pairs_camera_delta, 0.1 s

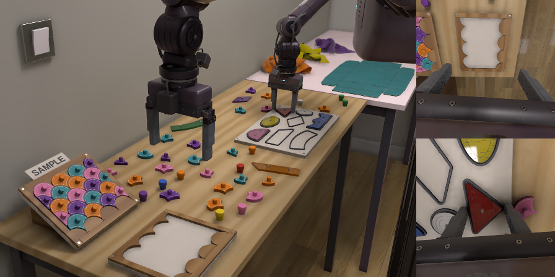R 267 -109 1704, -1 92 40, -87 -20 44, 61. L -52 13 896, -1 91 40, 84 23 -49, 110. Base. Camera 609, 1 -92 -40

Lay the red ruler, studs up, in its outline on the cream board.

R: position x=-1 y=-11 z=-4 | L: position x=+0 y=+0 z=+0 | base forward=+0 left=+0 turn_left=+0.0
